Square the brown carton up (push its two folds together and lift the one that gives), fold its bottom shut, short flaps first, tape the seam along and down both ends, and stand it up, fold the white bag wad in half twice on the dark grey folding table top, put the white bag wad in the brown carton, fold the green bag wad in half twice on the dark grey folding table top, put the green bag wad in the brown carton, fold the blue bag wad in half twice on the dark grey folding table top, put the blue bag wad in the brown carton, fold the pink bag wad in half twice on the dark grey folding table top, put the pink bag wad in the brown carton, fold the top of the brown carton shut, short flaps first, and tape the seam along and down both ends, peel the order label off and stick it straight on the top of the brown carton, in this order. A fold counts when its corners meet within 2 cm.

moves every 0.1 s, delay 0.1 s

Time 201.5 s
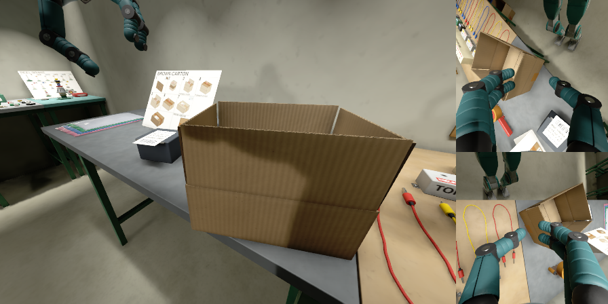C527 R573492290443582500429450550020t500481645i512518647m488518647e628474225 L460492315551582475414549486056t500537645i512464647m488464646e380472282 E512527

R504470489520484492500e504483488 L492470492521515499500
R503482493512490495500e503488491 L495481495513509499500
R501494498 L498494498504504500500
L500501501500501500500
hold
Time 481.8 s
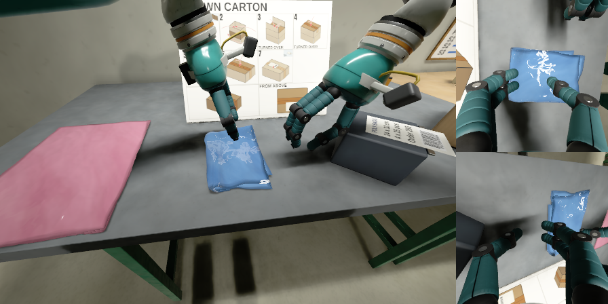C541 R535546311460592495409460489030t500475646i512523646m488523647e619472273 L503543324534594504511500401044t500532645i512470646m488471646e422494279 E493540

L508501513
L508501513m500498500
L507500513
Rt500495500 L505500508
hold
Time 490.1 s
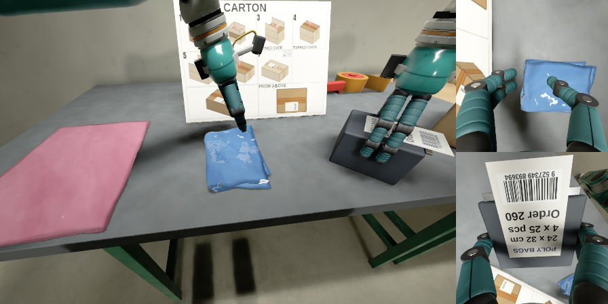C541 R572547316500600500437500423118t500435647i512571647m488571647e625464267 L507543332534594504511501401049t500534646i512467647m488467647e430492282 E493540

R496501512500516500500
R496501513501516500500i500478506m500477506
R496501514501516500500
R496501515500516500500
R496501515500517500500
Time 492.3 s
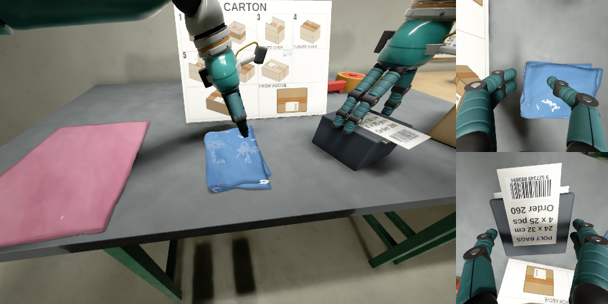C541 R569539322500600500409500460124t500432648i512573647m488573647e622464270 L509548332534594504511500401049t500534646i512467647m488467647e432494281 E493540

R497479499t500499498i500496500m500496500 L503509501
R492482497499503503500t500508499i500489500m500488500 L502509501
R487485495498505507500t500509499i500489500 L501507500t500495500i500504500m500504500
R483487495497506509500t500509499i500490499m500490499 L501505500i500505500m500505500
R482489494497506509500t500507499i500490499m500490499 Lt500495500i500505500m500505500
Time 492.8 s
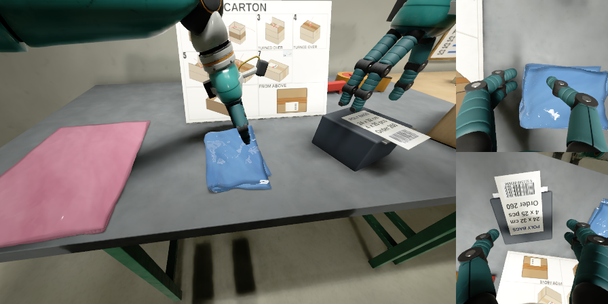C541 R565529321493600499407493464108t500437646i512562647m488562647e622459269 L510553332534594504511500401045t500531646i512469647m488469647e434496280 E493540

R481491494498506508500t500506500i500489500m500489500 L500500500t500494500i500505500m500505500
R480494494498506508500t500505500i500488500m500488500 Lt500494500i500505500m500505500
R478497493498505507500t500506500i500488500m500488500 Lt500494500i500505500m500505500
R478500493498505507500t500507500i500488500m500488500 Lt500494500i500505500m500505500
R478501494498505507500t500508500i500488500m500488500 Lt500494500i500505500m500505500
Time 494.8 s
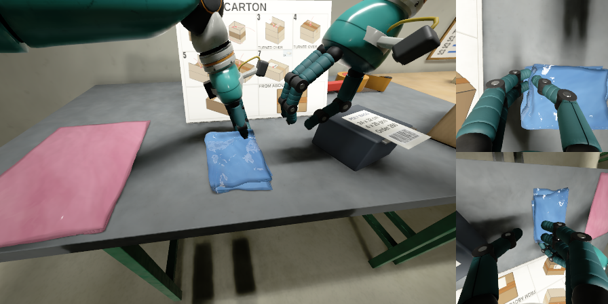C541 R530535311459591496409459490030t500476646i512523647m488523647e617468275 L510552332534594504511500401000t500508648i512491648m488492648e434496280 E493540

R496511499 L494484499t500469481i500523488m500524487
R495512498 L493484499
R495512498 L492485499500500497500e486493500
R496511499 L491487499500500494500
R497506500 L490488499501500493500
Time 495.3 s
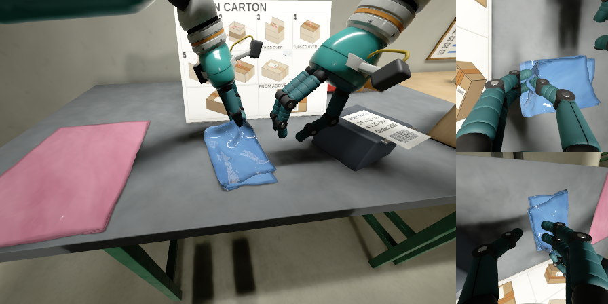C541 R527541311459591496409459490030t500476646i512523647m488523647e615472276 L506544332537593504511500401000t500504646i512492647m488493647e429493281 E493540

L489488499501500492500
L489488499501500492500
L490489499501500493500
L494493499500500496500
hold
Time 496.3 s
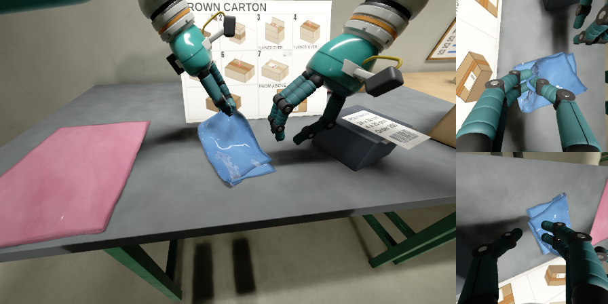C541 R527542311459591496409459490030t500476646i512523647m488523647e615473277 L500538330549587505511500401000t500504646i512492647m488493647e417495277 E493540

R493506512500487500500 L488499489500500499500
R491507515500484500500 L489500490
R491508515500483500500 L488500490
R491508514500484500500 L488499490
R491508515500484500500e476506515 L489498490
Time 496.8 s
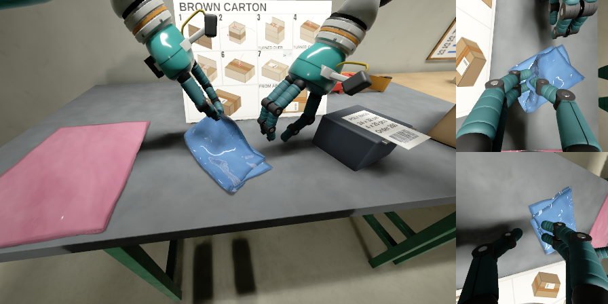C541 R523546317462591485415459467030t500476646i512523647m488523647e608477282 L493537324550586506511500401000t500504646i512492647m488493647e408496273 E493540

R491508515500484499500 L493499493
R491508514500485499500
R495505509501491500500
hold
hold
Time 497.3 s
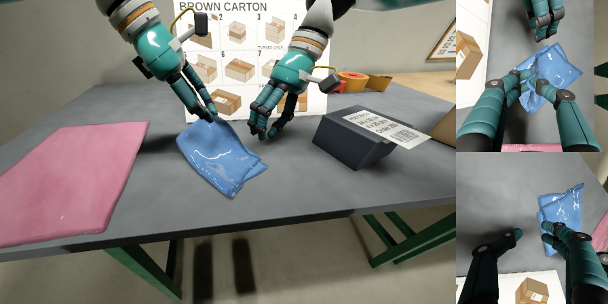C541 R520549323466591477425459448030t500476646i512523647m488523647e596480289 L490537322550586506511500401000t500504646i512492647m488493647e405496271 E493540

R500500499500500500500
hold
hold
L500500501
R499500500 L499500501
hold
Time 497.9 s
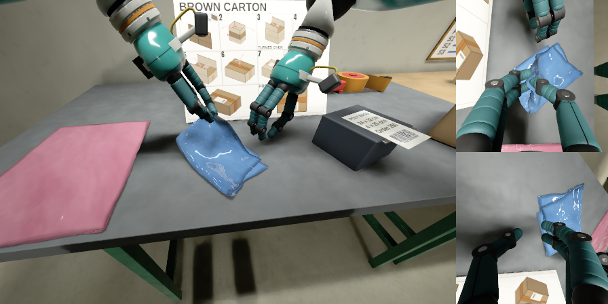C541 R520549323466591477425459448030t500476646i512523647m488523647e596480289 L490537322550587505511500401000t500504646i512492647m488493647e405496271 E493540

hold
hold
R492500502499496501500t500502500i500499500m500499500 L496498499501500495500
R483499503498492501500t500508498i500494499m500495499 L492497498502500489500
R478499503498490501500t500504500i500497500m500497500 L489498497501500486500
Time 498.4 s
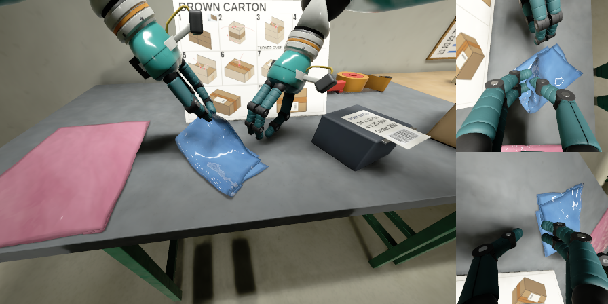C541 R518549324466591476426459447029t500476646i512523647m488523647e594481290 L490536322552585506511500401000t500504646i512492647m488493647e403497270 E493540

R479499503499490502500t500507498i500495499m500495499 L489497497501500486500
R480499503499490502500t500514494i500488496m500488496 L491497497502500486500
R480499503499490501500t500502500i500498500m500499500 L492497498502500487500
R479499504498491501500t500495502i500502501 L494498499501500492500
R481499503498491502500
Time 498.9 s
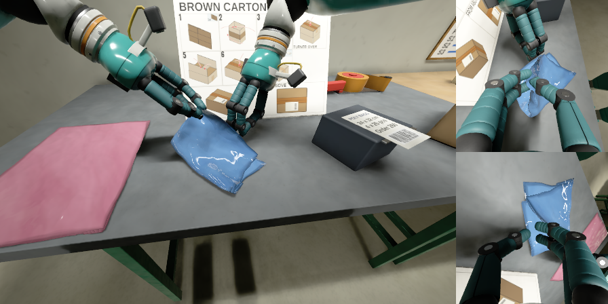C541 R506549325470589466440455434009t500488643i512514645m488515645e580483295 L485534321573568508511500401000t500504646i512492647m488493647e395505260 E493540

R489500502i500503501m500502501 L500500500500500499500
hold
R500500500
hold
R498501499
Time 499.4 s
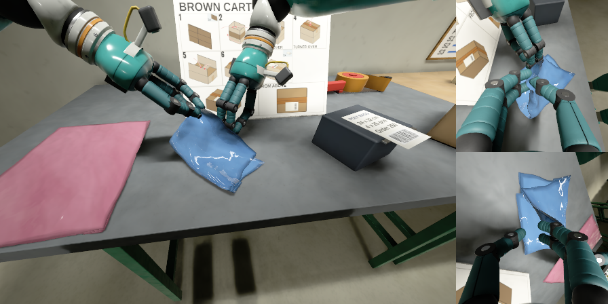C541 R502549326470588463445453431019t500481645i512517646m488518646e573484296 L484534321574567508511500401000t500504646i512492647m488493647e395506258 E493540

R492507494
R486513489e493504500
R489513491
R495509497
R499508499
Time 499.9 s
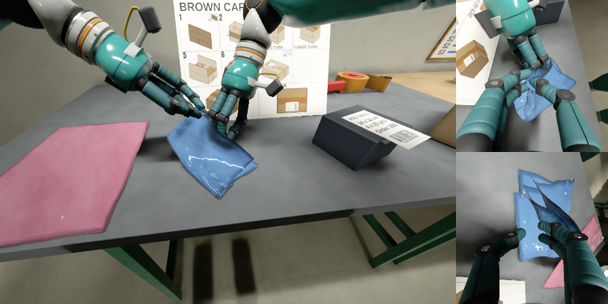C541 R498553323470588463445453431019t500481645i512517646m488518646e571485296 L484534321574567508511500401000t500504646i512492647m488493647e395506258 E493540

R500507500
R500505500
Rt500499501
hold
Rt500497501
Rt500496502
Rt500495502
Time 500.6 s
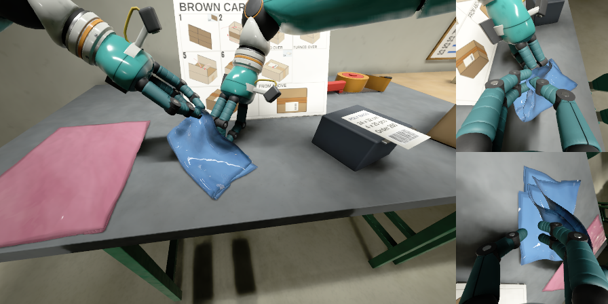C541 R497555323470588464445453431017t500484645i512517646m488518646e570487296 L484534321574567508511500401000t500504646i512492647m488493647e395506258 E493540

Rt500494502
R501503500500499500500t500494502
Rt500493502
L495499498500500496500
Rt500492503 L490497496501500492500
L488496495501500491500
Rt500491503 L489495495501500491500
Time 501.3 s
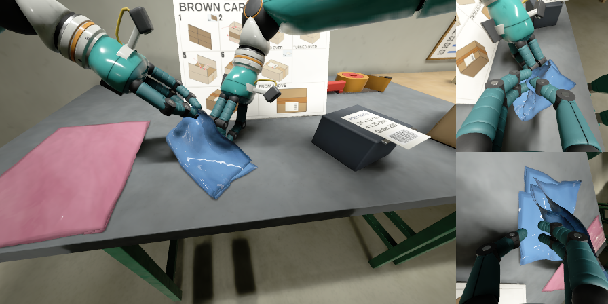C541 R497555323470588463445453431017t500484644i512517646m488518646e570487296 L482533320578563508511500401000t500504646i512492647m488493647e393507255 E493540

R501504500t500491503 L489496496501500491500
Rt500491503 L488496496501500491500
Rt500490503 L488496496501500490500
Rt500489503 L489497496501500491500
L494498497501500495500
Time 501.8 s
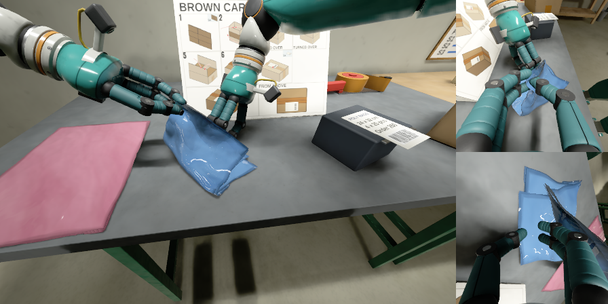C541 R497555323470588464445453431017t500483645i512517646m488518646e570487296 L476531318587548510511500401000t500504646i512492647m488493647e389512247 E493540

Rt500489503
Rt500488503
L500500501
hold
Rt500488503
R502504500500502499500t500487503 L501500501500501499500
R506504498500506499500 L504500503500506499500
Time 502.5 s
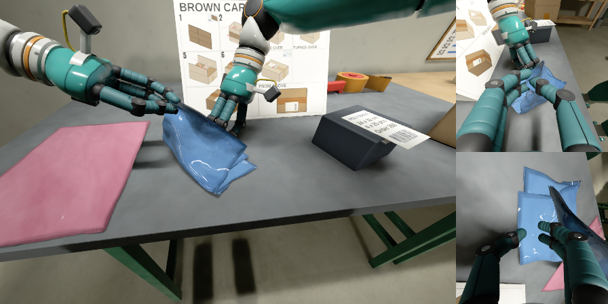C541 R497555323470588464445453431018t500482645i512517646m488518646e570487296 L475530317589544510511500401000t500504646i512492647m488493647e389514245 E493540

R510505496500510500500 L506500506500510500500
R512505495499511500500t500488503 L508500506500511500500
R512505494499511500500 L509500506500511500500
R512505494499512500500 L509500506500511501500
R512505494499512500500 L509500506500511501500
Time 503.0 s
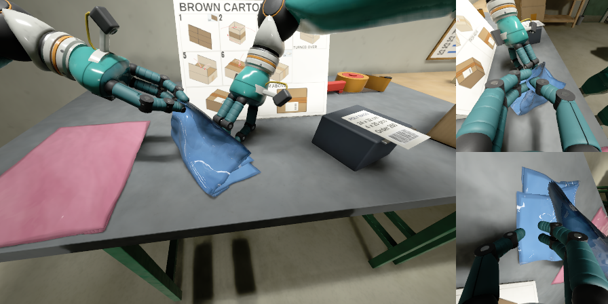C541 R501555321464588470434453442020t500480645i512518646m488518646e579487294 L478530319590544494493500400000t500504646i512492647m488493647e395513253 E493540

R512505494499512499500t500489503 L509500506500511500500
R512505494499511499500 L510500506500512500500
R511506494499511500500t500490503 L510499506500512500500
R512506494499512500500 L511500506500511500500
R512505494499512500500t500491503e519497493 L511501506500511501500
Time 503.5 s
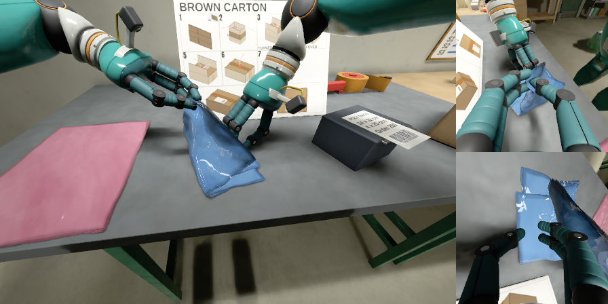C541 R506555319458588478423453457020t500481645i512518646m488518646e590487290 L483530322586543474471501404000t500504646i512492647m488493647e406508265 E493540

R512505494499512500500t500491504 L512500506500511501500
R512505494499511500500 L513499506500511501500
R512506494499511499500 L513500506500511500500
R512505494499512499500t500490503 L513500506500511500500
R511505494499510500500 L511500504500510500500
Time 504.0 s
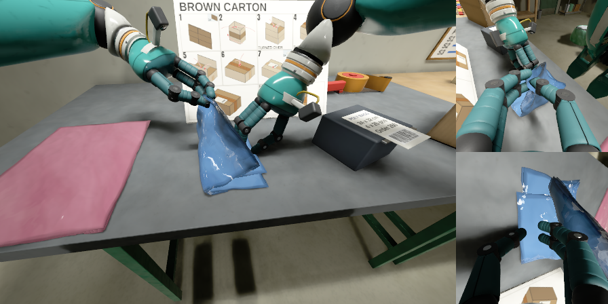C541 R511555316455588487415453474018t500482646i512518646m488518646e599484286 L490530324579544457452500412000t500504646i512492647m488493647e422500276 E493540

R507505496499506500500 L507499502500506501500
Rt500489502
hold
hold
R505498498t500484502i500505500m500505500
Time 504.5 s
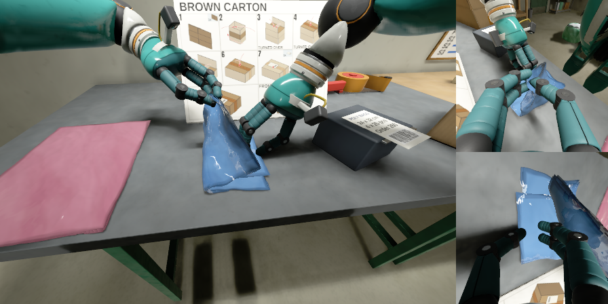C541 R513555315454588491414453481019t500482645i512518646m488518646e603484284 L492530325575544451446500416000t500504646i512492647m488493647e432494281 E493540

R507491497t500474500i500513500m500513500
R507486498t500475499
R506483497500499499500t500483498i500509500
R506478494502496494500t500501499
R505476490504493488500t500511500
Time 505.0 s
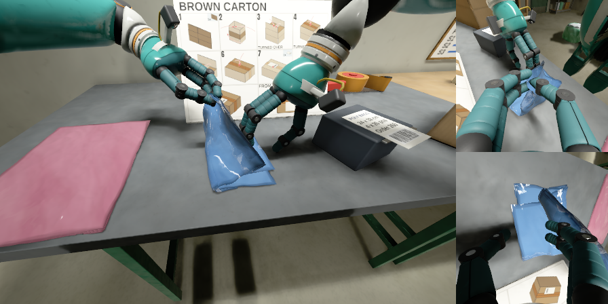C541 R516548314456589490413455480058t500455645i512530646m488530646e606480283 L492530325575544452446500416000t500504646i512492647m488493647e432495281 E493540

R504475489505492486500t500512500e490473510
R503477489505491486500t500508500
R500481488505492487500 L500501500
R495487488504493488500
R490491488502495490500
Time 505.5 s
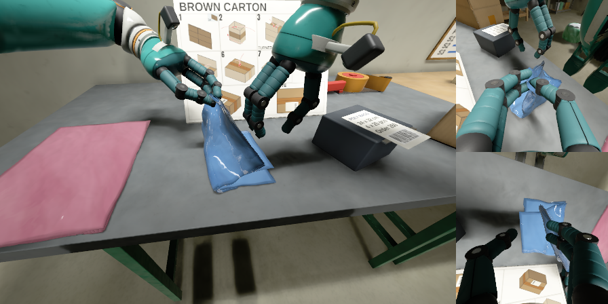C541 R518536308480598494409479464046t500467645i512531646m488531646e601468288 L492530325575544452446500416000t500504646i512492647m488493647e432494281 E493540

R486495488502496493500
R484497487502496494500
R484498488502496494500
R490499493
hold
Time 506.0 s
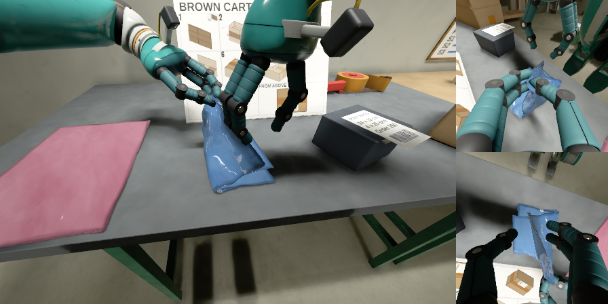C541 R511534302493600497411493456046t500468645i512531646m488531646e590465294 L492530325575544452446500416000t500504646i512492647m488493647e432494281 E493540

hold
hold
hold
R501508501
R502516502
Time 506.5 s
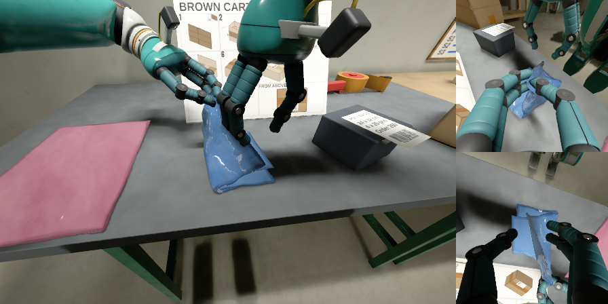C541 R511534302493600497411493456046t500468645i512531646m488531646e589465294 L492530325575544452446500416000t500504646i512492647m488493647e432494281 E493540

R503520502
R503519502
R502518501
R501517500
R500511500
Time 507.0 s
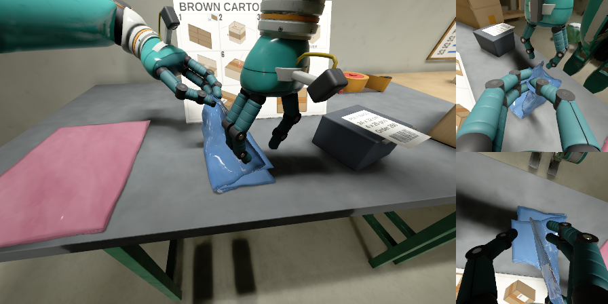C541 R512543302493600497411493456046t500468645i512531646m488531646e589470294 L492530325575544452446500416000t500504646i512492647m488493647e432494281 E493540

hold
hold
R500500500t500504500i500496500m500496500
Ri500495500
Rt500504500m500495500
Rt500504500i500495500m500496500
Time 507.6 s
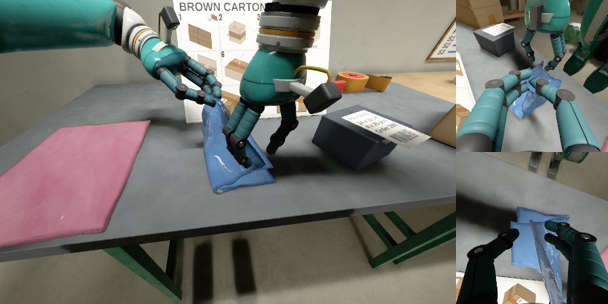C541 R512546302493600497411493456039t500471645i512527646m488528646e589472293 L492530325575544452446500416000t500504646i512492647m488493647e432494281 E493540

Rt500504500i500495500m500496500
Rt500504500i500495500m500496500
Rt500504500i500495500m500496500
Rt500504500i500495500m500496500
Rt500504500i500495500m500496500
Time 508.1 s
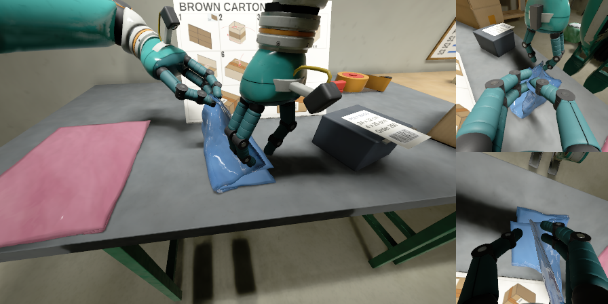C541 R512546302493600497411493456027t500477645i512521646m488522646e589472293 L492530325575544452446500416000t500504646i512492647m488493647e432494281 E493540

Rt500504500i500495500m500496500
Rt500504500i500495500m500496500
Rt500504500i500495500m500496500
Rt500504500i500495500m500496500
Rt500504500i500495500m500496500
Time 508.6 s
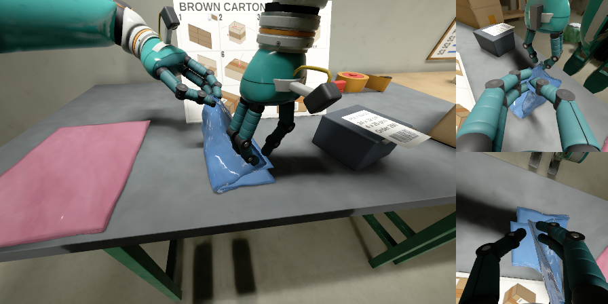C541 R512546302493600497411493456015t500483645i512513647m488516646e589472293 L492530325575544452446500416000t500504646i512492647m488493647e432494281 E493540

Rt500504500i500495500m500496500
Rt500504500i500495500m500496500
Rt500504500i500495500m500496500
Rt500504500i500495500m500496500
Rt500504500i500495500m500496500
